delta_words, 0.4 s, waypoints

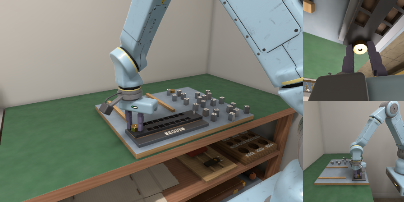R -61 304 570, 0 100 0, 91 0 -40, 25. Camera 363, 0 37 93, 100 0 0

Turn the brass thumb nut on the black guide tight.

R right 8 away 8 cw 51 close 8
